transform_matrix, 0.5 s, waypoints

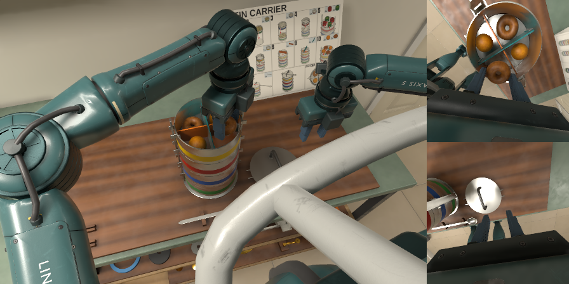R 415 -254 194, 1 0 -100, -11 -99 0, 36. L 454 -44 284, 0 0 -100, 62 -79 -1, 50. Base. Camera 129 99 748, 52 -18 -83, -35 -94 -2
right matrix: 0.994 -0.109 0.006 0.415 -0.109 -0.994 -0.001 -0.254 0.006 0.000 -1.000 0.194; gripper: 0.036
left matrix: 0.785 0.619 -0.005 0.454 0.619 -0.785 0.004 -0.044 -0.002 -0.006 -1.000 0.284; gripper: 0.050
base: 0.000 0.000 0.000

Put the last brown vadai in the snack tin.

left matrix: 0.783 0.622 -0.002 0.453 0.622 -0.783 -0.002 -0.044 -0.003 0.001 -1.000 0.252; gripper: 0.048
